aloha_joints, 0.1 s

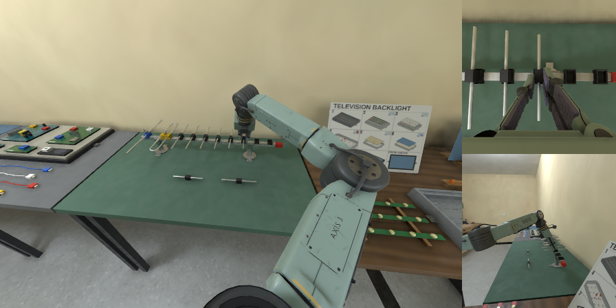R joints 35 102 -78 89 -99 83 47, 870 112 122, 46 6 -89, 14 -99 0, 15. Torso joints 612. Base. Camera 240 21 505, 77 19 -61, 24 -97 0
[0.618, 1.779, -1.369, 1.553, -1.719, 1.444, 0.823, 0.12, 0.612, 0.000, 0.000, 0.000]

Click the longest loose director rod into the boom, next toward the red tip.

[0.617, 1.782, -1.366, 1.553, -1.717, 1.446, 0.824, 0.00, 0.612, 0.000, 0.000, 0.000]
